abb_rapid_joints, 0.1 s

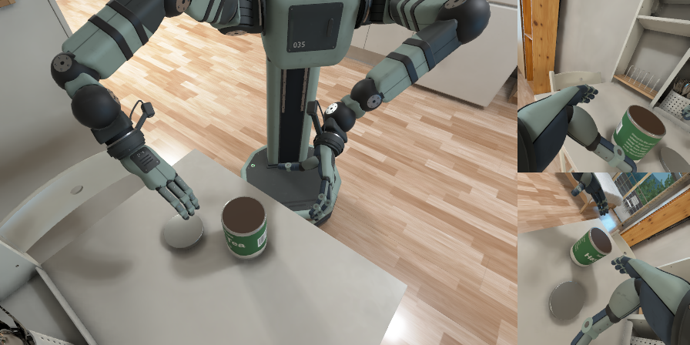R joints 126 21 -38 61 -70 -29 -31, 569 -379 918, 2 -2 -100, 66 75 -1, 81, tips 12 -31 89, 18 110 90, 3 111 91, -10 111 88. L joints 106 9 55 97 6 45 25, 583 -131 909, 30 -88 -38, -95 -32 1, 81, tips 12 27 94, 18 -105 94, 3 -106 95, -10 -106 92. Torso joints 629. Camera 912 -220 1372, -64 4 -77, 10 99 -3
T_ROB_R: MoveAbsJ [125.5,21.4,-37.6,61.2,-70.3,-28.7,-31.2], vmax, fine, tool0;
T_ROB_R: g_MoveTo 80.6;
T_ROB_R: Set_thumb [12.4,-31.0,89.0];
T_ROB_R: Set_index [18.1,109.5,89.8];
T_ROB_R: Set_middle [3.0,110.6,90.8];
T_ROB_R: Set_ring [-10.3,110.9,87.8];
T_ROB_L: MoveAbsJ [106.0,8.6,55.4,97.1,6.4,44.7,24.7], vmax, fine, tool0;
T_ROB_L: g_MoveTo 80.6;
T_ROB_L: Set_thumb [12.5,26.5,93.6];
T_ROB_L: Set_index [17.9,-104.9,93.5];
T_ROB_L: Set_middle [3.4,-105.8,94.9];
T_ROB_L: Set_ring [-10.4,-105.8,91.9];
Set_torso [629.2];

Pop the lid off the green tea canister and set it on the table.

Stop;
